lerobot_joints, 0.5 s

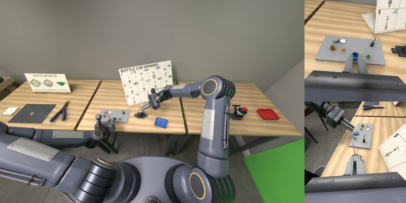R joints -6 56 7 84 39 56 60, 482 80 91, -24 81 -54, 96 28 0, 6. L joints 70 36 40 145 -7 -46 130, 404 301 44, 81 0 -58, 0 -100 0, 12. Torso joints 536. Base. Camera 50 3 685, 64 2 -77, 3 -100 0
{"right_j1.pos": -5.8, "right_j2.pos": 56.1, "right_j3.pos": 7.4, "right_j4.pos": 83.9, "right_j5.pos": 38.9, "right_j6.pos": 56.2, "right_j7.pos": 60.2, "right_grip.pos": 5, "left_j1.pos": 70.1, "left_j2.pos": 36.3, "left_j3.pos": 39.9, "left_j4.pos": 145.2, "left_j5.pos": -6.7, "left_j6.pos": -45.9, "left_j7.pos": 129.9, "left_grip.pos": 11, "t1.pos": 535.7, "forward.pos": 0.0, "left.pos": 0.0, "turn_left.pos": 0.0}

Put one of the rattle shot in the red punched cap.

{"right_j1.pos": -6.4, "right_j2.pos": 57.2, "right_j3.pos": 7.8, "right_j4.pos": 83.9, "right_j5.pos": 39.3, "right_j6.pos": 54.8, "right_j7.pos": 60.0, "right_grip.pos": 6, "left_j1.pos": 70.0, "left_j2.pos": 36.4, "left_j3.pos": 39.8, "left_j4.pos": 145.2, "left_j5.pos": -6.7, "left_j6.pos": -46.0, "left_j7.pos": 129.9, "left_grip.pos": 11, "t1.pos": 535.7, "forward.pos": -0.1, "left.pos": -0.1, "turn_left.pos": 0.0}
